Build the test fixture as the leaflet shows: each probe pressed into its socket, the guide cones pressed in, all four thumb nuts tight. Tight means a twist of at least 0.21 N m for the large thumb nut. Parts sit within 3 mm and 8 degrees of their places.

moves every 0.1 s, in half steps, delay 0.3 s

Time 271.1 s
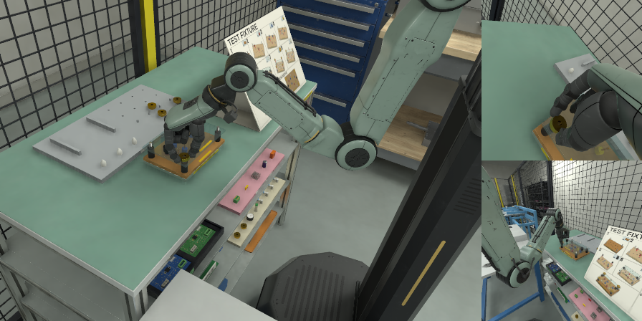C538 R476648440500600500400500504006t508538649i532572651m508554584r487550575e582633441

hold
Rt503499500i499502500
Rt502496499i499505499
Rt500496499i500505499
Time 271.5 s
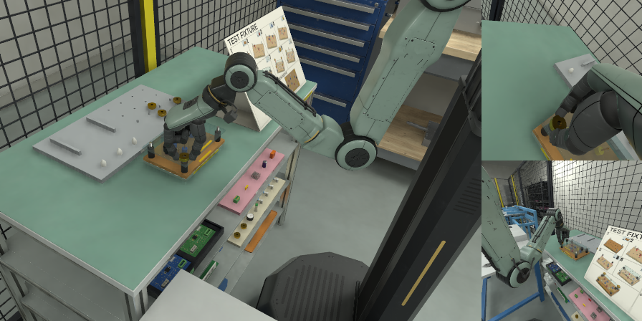C538 R476648440500600500400500504010t518535649i522575651m508554584r487550575e582633441

Rt493499500i507502500
R500500500t485504500i513497500
Rt483508500i516492500
Rt488509500i510491500
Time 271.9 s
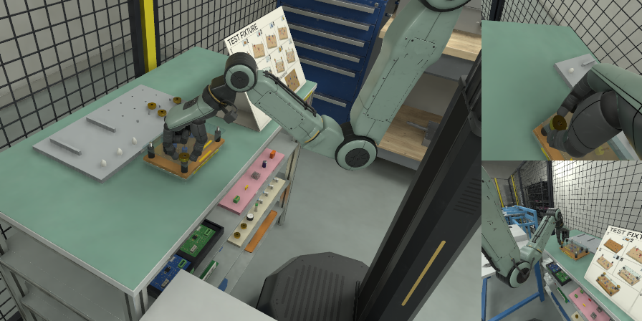C538 R476648440500600500400500504015t520532648i521579650m508554584r487550575e582633441

Rt497509500i503491500
Rt505510499i496491498
Rt508510499i494491498
Rt509506500i496495499
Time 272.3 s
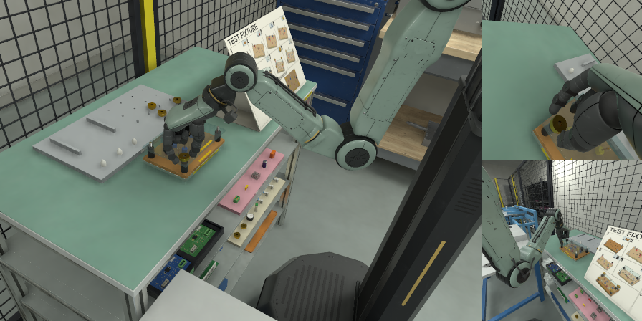C538 R476648440500600500400500504007t502538649i538573650m508554584r487550575e582633441

Ri496496499
Rt510504499i496496498
Rt510504498i494496497
Rt512505498i494496497
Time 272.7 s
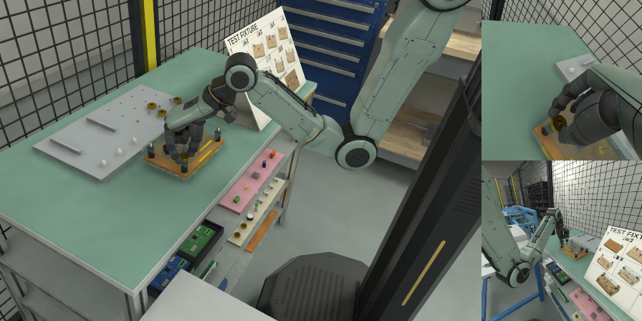C538 R477648440500600500400500504000t504543649i535568650m508554584r487550575e582633441

Rt512506498i493495498
Rt512507498i493494498
Rt512508498i494493498
hold
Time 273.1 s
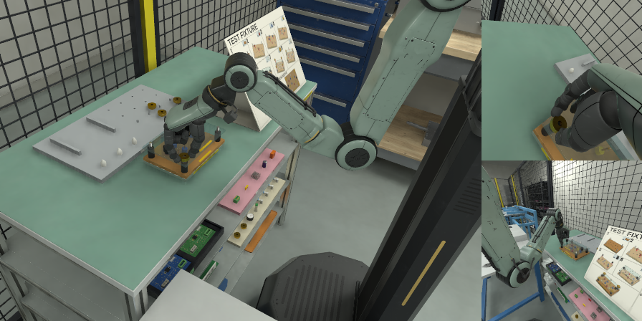C538 R476648440500600500400500504006t509538649i530572650m508554584r487550575e582633441

Rt505500500i498501500
Rt503497499i499504499
Rt501496499i499504499
Rt495497500i504502500
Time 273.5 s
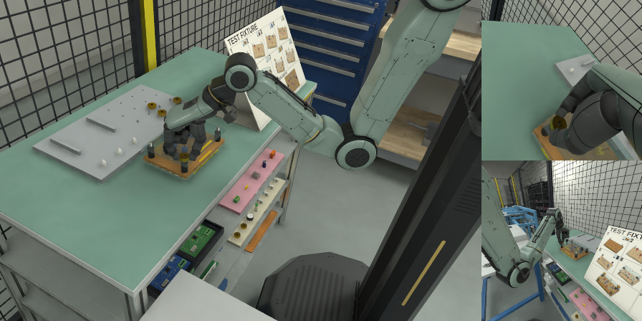C538 R476648440500600500400500504011t518535649i521576651m508554584r487550575e582633441

Rt488501500i511499500
Rt483507500i516494500
Rt485510500i513491500
Rt494509500i506491500
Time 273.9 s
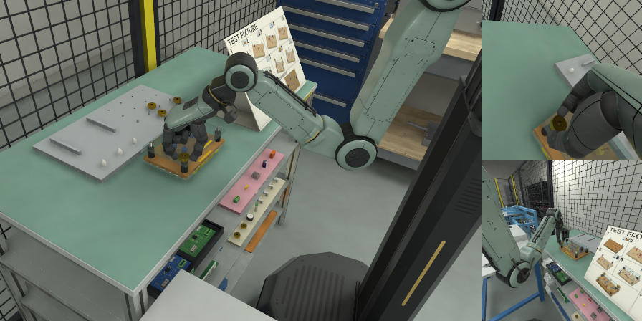C538 R476648440500600500400500504016t519532648i521580650m508554584r487550575e582633441

Rt502509500i498491499
Rt508510499i495491498
Rt509506499i495494498
hold
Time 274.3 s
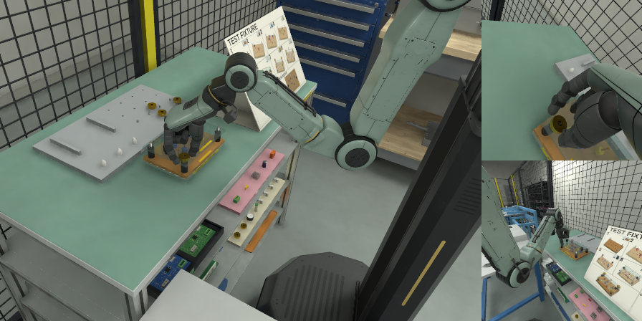C538 R476648440500600500400500504004t501540649i538571651m508554584r487550575e582633441

Rt509505499i495495498
Rt510505499i494496498
Rt512505499i494496498
Rt513505498i493495497
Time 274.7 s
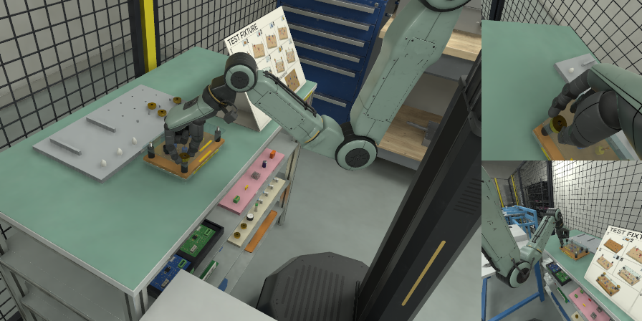C538 R476648440500600500400500504000t504542648i535569650m508554584r487550575e582633441

Rt513507498i493494497
Rt512508498i493493498
Rt510510498
Rt505501500i497500500
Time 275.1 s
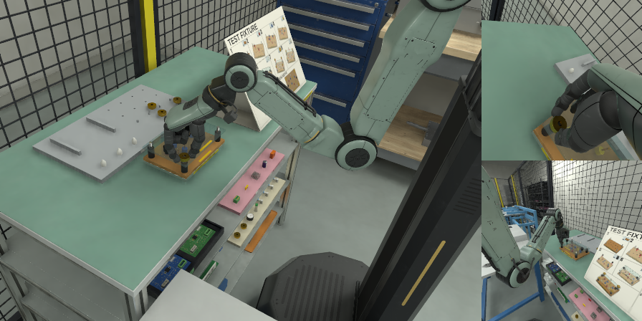C538 R476648440500600500400500504007t510537649i529574651m508554584r487550575e582633441

Rt503499499i499502499
Rt502497499i499504499
Rt498498499i501503499
Rt491500500i508500500
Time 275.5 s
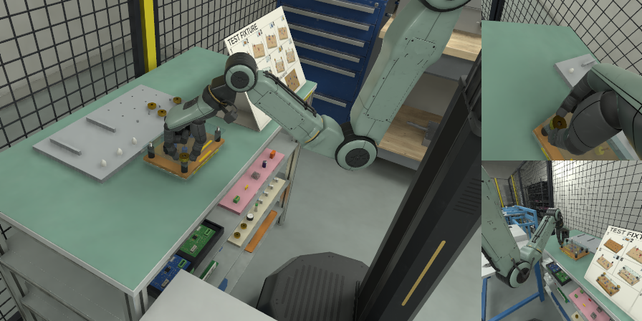C538 R476648440500600500400500504012t519535649i521577651m508554584r487550575e582633441

R500500500t484505500i514495500
Rt483509500i515492500
Rt490509500i509491500
Rt499509499i502492499
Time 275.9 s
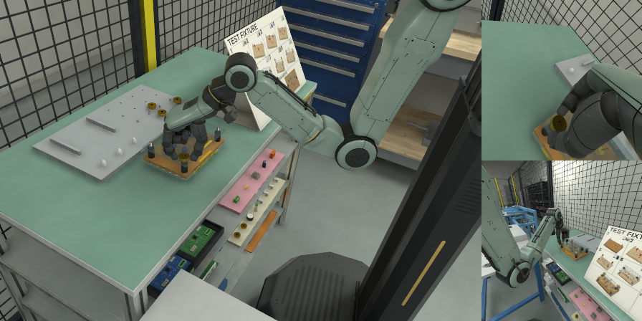C538 R476648440500600500400500504016t517532648i523580650m508554584r487550575e582633441

Rt506509499i496491498
Rt508509499i494491498
Rt509506500i496495499
Rt509505500i496496499
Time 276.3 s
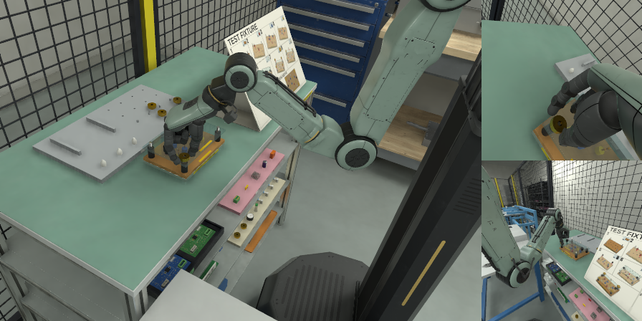C538 R476648440500600500400500504002t502541649i538570650m508554584r487550575e582633441

Rt510505499i495496498
Rt511505499i494496498
Rt512505498i493496497
Rt512506498i493495497
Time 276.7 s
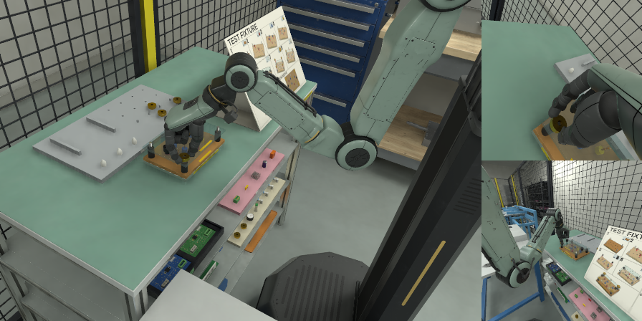C538 R476648440500600500400500504001t504541649i534569650m508554584r487550575e582633441

Rt512508498i493494498
Rt511509498
Ri498492498
Rt504499499i498502499
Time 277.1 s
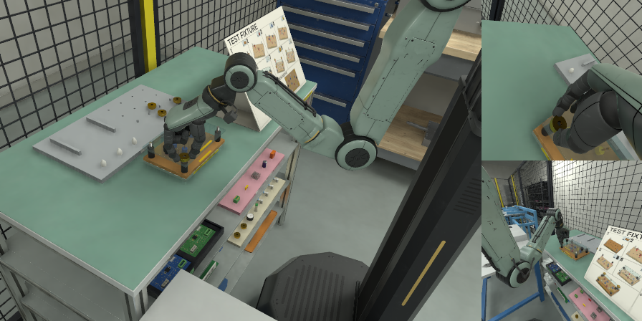C538 R476648440500600500400500504008t512537649i527574650m508554584r487550575e582633441

Rt503496499i499504499
Rt501496500
Rt494498500i505502500
Rt486502500i512498500
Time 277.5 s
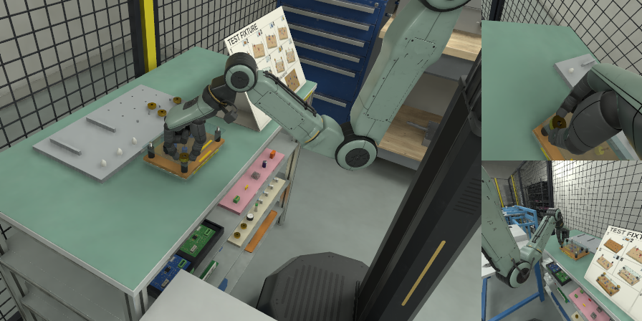C538 R476648440500600500400500504011t519535649i521576651m508554584r487550575e582633441

Rt483508500i516493501
Rt487510500i512491500
Rt495509500i504492500
Rt504509499i498491498
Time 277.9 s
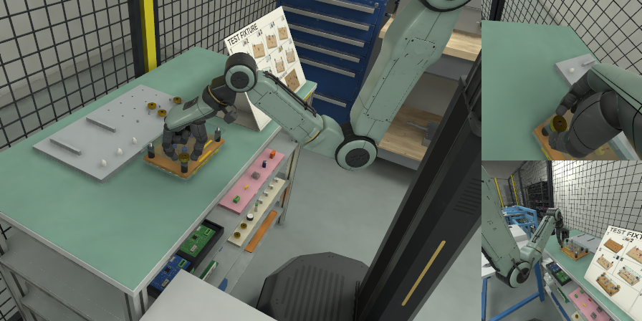C538 R476648440500600500400500504015t514532649i526579650m508554584r487550575e582633441

Rt508509499i495491498
Rt509506500
Rt508505500i495495499
Rt509504499i495496498
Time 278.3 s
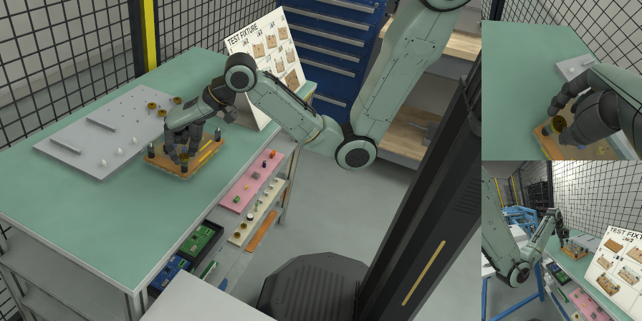C538 R476648440500600500400500504000t502542649i537569650m508554584r487550575e582633441

Rt510504499i494496498
Rt512505498i494496497
Rt513506498i493496497
Rt513507498i493495498
